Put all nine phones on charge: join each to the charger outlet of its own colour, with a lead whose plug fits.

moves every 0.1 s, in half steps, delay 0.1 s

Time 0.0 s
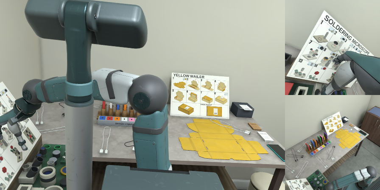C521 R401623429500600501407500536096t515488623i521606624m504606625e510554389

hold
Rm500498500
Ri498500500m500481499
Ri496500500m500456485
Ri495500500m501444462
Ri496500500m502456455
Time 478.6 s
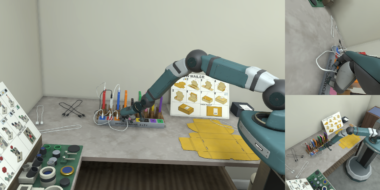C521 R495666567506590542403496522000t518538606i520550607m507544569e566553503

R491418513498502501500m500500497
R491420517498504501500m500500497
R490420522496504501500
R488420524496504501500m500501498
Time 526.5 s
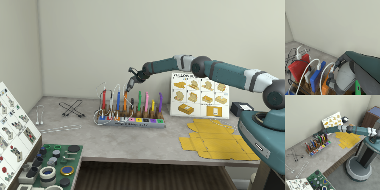C521 R489633601452587490492507599002t517534607i518557609m506545563e575563513

hold
R498504499t503525483i506475480
R496506499499498498500t503523484i506476481
R496506501499498496500t502522485i505477482
R494506502t502522486i505477483
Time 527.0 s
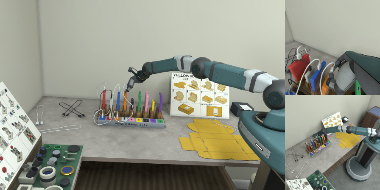C521 R489633601453588489491508599002t517534607i518557609m506545563e574564513

Rt502521486i505478483
R496504501t502521487
R497504503502498499500t503520487i505478484
R497504503504496501500
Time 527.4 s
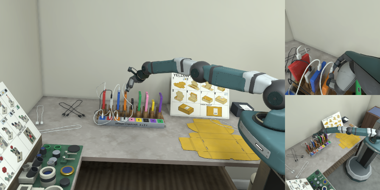C521 R489633602454588489491508599002t516534607i519557609m506545563e574569513

R497506503507496502500
R499506502507498502500
R498506501509496503500
R499506498511496503500
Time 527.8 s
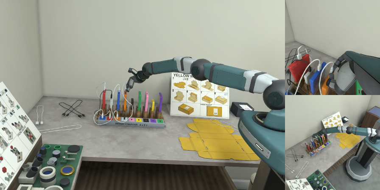C521 R489633602453588492488503599002t516534607i518557609m506545563e574566513

hold
Rt503520488i505479485
R498506501500500500500
hold
Rt504523485i506477482
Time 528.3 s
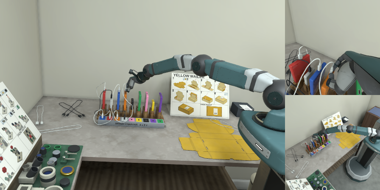C521 R489633602452587495487499599002t517534607i518557609m506545563e575561513

R502500501t504526482i506474478
R504494501496502499500t505527481
R506490500491504497500t504525482i506475479
R508492498488506495500t503522486i505477483m500500499
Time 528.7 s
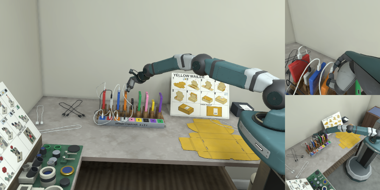C521 R489633602452588494488500599002t517534607i519557609m506545563e575560513

R507498496489506497500t503518489i504481486m500501498
R507502496491506498500t502514492i503484490
R504504499t502513492i503485490
R502506499m500499501
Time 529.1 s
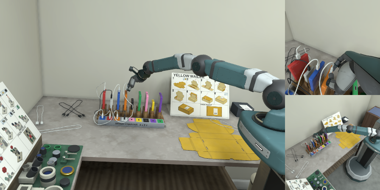C521 R491632601454588488492509599002t517534607i519556609m506546561e575561513

R500508500
R500506500
Rt502516490i503483488m500500501
Rt502519489i504481486
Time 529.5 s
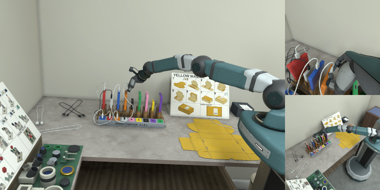C521 R491633601454588488492509599002t517533607i519556609m506545562e575562513

Rt503522487i505479484
Rt503524484i505477481
Rt504526482i506475479
Rt504527481i507474478
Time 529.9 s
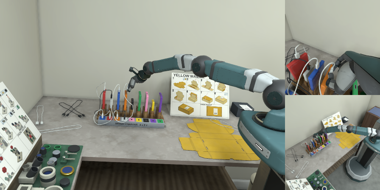C521 R491633601454588488492509599002t517533607i518556609m506545562e575562513

R498504499
R496504499
R496506499
R496506499
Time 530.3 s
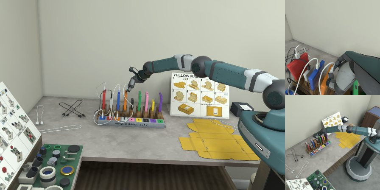C521 R491633601454588488492509599002t517534607i518556609m506545562e575563513

R494506500
hold
R495506497
R495506497
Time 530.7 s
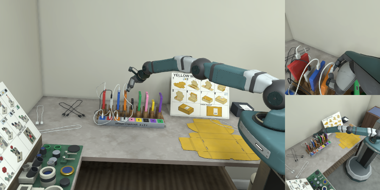C521 R490633602454588488492509599002t517534607i518556609m506545562e575565513

R495506497499500498500
R496504499
R496504499500500500500
hold
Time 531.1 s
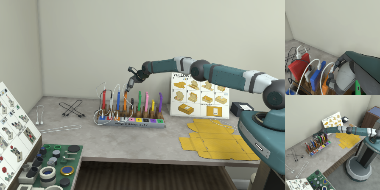C521 R489633601454588488492510599002t517534607i518557609m506545562e574568513

hold
R500504500
R502504499
hold
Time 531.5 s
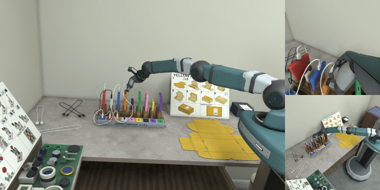C521 R489633602454588488492509599002t517534607i518557609m506545562e574568513

hold
R500504500
hold
hold
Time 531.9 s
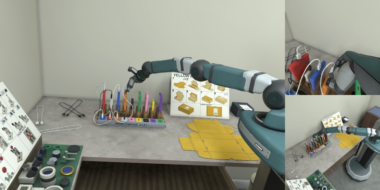C521 R489633601454588488492509599002t517534607i518557609m506545562e574567513

R501504502
hold
R501504502
hold
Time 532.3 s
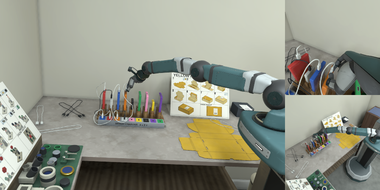C521 R489633602454588488492509599002t517534607i518557609m506545562e575568513

hold
R501504502
R499504502502498499500
hold
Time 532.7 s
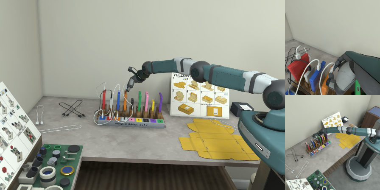C521 R489633602454588488492509599002t517534607i518556609m506545562e575569513

hold
R500496500505500503500
R503490497508498506500
R513490496511500507500t504526482i506475479
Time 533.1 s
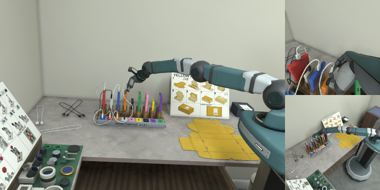C521 R489633602453588489491507599002t517534607i518556609m506545562e575566513

R526498496513502509500t503522485i505478483m500500499
R530506497511502509500t503519488i505481486m500501498
R527514498508502506500t502515491i503484489
R515524500504500501500
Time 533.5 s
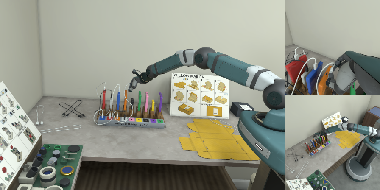C521 R494632602448585497492498600002t518534607i519556609m506545562e576552513

R502528499501498496500t502514492i503485490m500499501
R496524499501496496500
R493514498501496496500
R491506498501496498500
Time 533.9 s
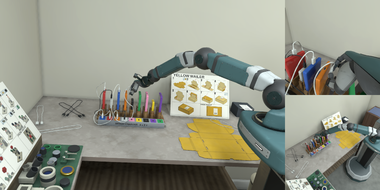C521 R495638602449586498490496599002t518533607i519556609m506545561e576554514

R492502500
R494500500
hold
hold
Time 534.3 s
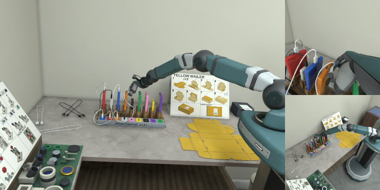C521 R494639602450587498488496599002t518533607i519556609m506545562e576556513

hold
R498500501499502502500t501511494i501488492m500500501
R496500499499504504500t501509496i501490494
R494500500499506511500t501507497i499491495
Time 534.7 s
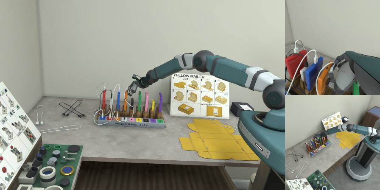C521 R493639602449586498489496599002t518533607i523556609m506545562e576556513

R491500498500508513500i497492495
R495502497499500502500t501505497i500494496
R496498499502492491500t501505497
R498498501500496494500i501495497m500500501
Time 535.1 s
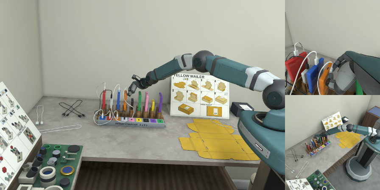C521 R492639601446584499491496600003t518533607i519556609m506545563e575556513

R500500500499502502500t501504498m500500502
R500500500499504504500m500499503
hold
hold
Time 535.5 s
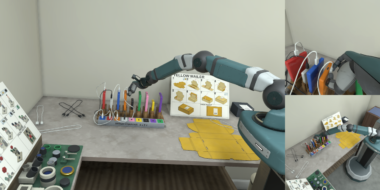C521 R492639601446584499492496600002t518533607i519556609m506544565e575557513

R498500501500504506500
R496500499500506508500t501505498i501494497m500500499
R494498500501498498500t501506497i501493496m500501498
R492498500502490487500
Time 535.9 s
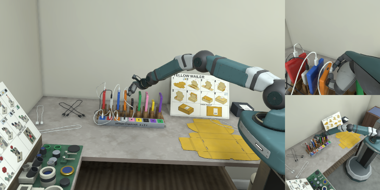C521 R492639601443582500494496600002t518533607i519556609m506544565e575556513

R492498500501496496500
R494498500498506509500m500500499
R494498500500504506500
R494496500501498498500
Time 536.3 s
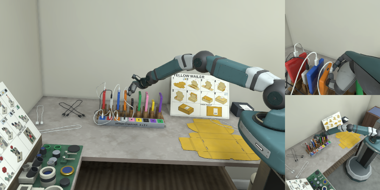C521 R492638602444583499493496600002t517533607i519557609m506545563e575557513

R494498500501496496500
hold
hold
hold
hold
